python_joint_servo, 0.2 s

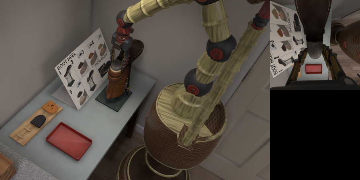R joints 9 -5 30 114 0 40 -94, 445 -65 318, 0 0 -100, -100 9 0, 57. Torso joints 246. Camera 101 928 1372, 14 -63 -76, -90 -39 16
arm.servo_j([0.160, -0.079, 0.521, 1.994, 0.005, 0.700, -1.647])
arm.gripper.move(0.057)
torso.move(0.246)

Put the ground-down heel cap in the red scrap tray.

arm.servo_j([0.156, -0.094, 0.506, 1.994, 0.004, 0.731, -1.643])
arm.gripper.move(0.048)
